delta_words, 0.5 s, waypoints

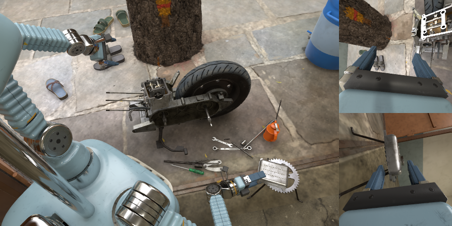R 336 1087 420, 95 0 32, 0 -100 0, 60. L -290 697 852, 41 70 58, 6 61 -79, 94. Camera 1238, -5 81 59, 100 6 0

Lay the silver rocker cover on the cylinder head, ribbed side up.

R right 0 tipaway 0 close 37 L right 0
